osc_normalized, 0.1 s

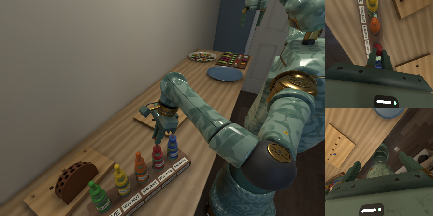R 310 -302 461, 0 0 -100, -56 -83 0, 110. L 381 511 213, 17 26 -95, 83 -56 0, 15. Base. Camera 131 814 653, 47 -64 -61, -82 -58 -2

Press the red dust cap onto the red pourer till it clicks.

[0.000, 0.000, 0.000, 0.000, 0.000, 0.000, -1.00, 0.001, 0.000, -0.006, 0.000, 0.000, 0.000, 1.00, 0.000, 0.000, 0.000]
